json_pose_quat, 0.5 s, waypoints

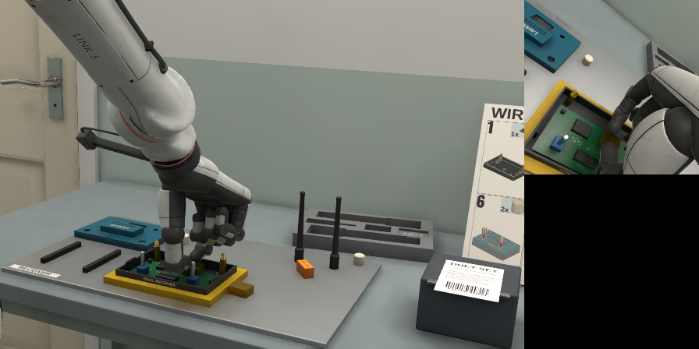R 554 -46 27, -1 -1 -100, 98 -18 -1, 6, tips 25 47 154, 27 83 157, 9 64 89, -14 61 79, -31 59 72. Base. Camera -298 -369 396, 94 25 -24, 26 -96 4
{"arm": {"position": [0.554, -0.046, 0.027], "rotation": [0.000, 0.768, 0.640, -0.005], "gripper": 0.006, "thumb": [0.025, 0.047, 0.154], "index": [0.027, 0.083, 0.157], "middle": [0.009, 0.064, 0.089], "ring": [-0.014, 0.061, 0.079], "little": [-0.031, 0.059, 0.072]}, "base": [0.000, 0.000, 0.000]}

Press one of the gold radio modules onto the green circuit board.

{"arm": {"position": [0.553, -0.046, 0.013], "rotation": [-0.002, 0.768, 0.640, -0.007], "gripper": 0.000, "thumb": [0.027, 0.066, 0.146], "index": [0.029, 0.067, 0.148], "ring": [-0.014, 0.062, 0.079], "little": [-0.030, 0.059, 0.072]}}
